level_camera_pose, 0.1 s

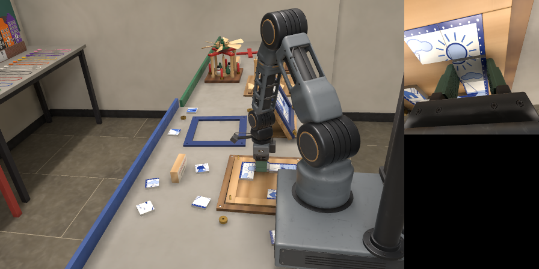R 153 745 1048, 0 100 1, 20 -1 98, 49. Base. Camera 775, -4 50 87, 100 9 0
R538686512500600501520499598049 B500500500

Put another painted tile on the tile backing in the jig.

R538686512500600501520499598043
